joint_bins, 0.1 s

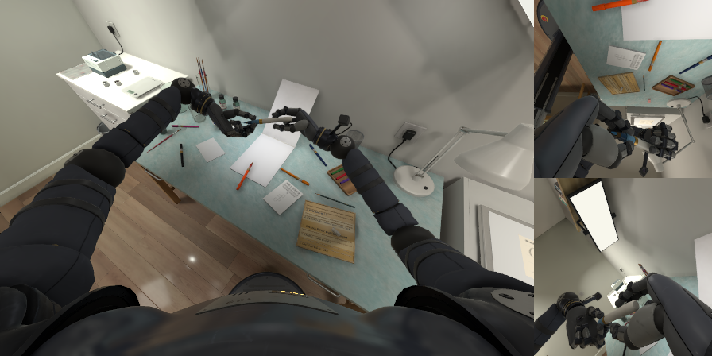R joints 30 26 -30 89 113 -30 8, 601 -31 329, -5 100 -4, 98 5 19, 24, tips 15 27 124, 24 66 126, 6 67 126, -10 40 66, -21 40 59. L joints 68 28 -62 59 126 -87 128, 600 47 325, -2 -100 9, 47 7 88, 5, tips 15 -34 124, 25 -53 126, 6 -54 125, -10 -40 61, -20 -36 57. Torso joints 750. Base. Head 0 55. Camera 122 0 700, 57 0 -82, 0 -100 0

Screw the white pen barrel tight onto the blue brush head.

124 111 147 116 139 107 80 64 128 128 128 128 128 128 128 128 128 128 128 128 128 128 128 131 118 127 106 137 110 144 0 128 128 128 128 128 128 128 128 128 128 128 128 128 128 128 128 128 128 128 128 128
